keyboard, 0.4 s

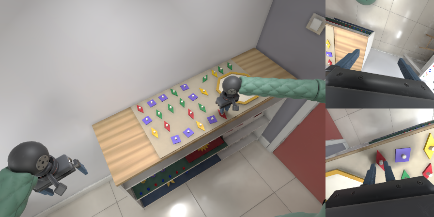R 270 937 631, 0 100 0, -91 0 -42, 23. L -375 666 186, 0 100 0, -83 0 -55, 110. Base. Camera 990, -6 82 57, 100 8 0

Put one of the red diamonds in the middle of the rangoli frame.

R> a4 f3 w1
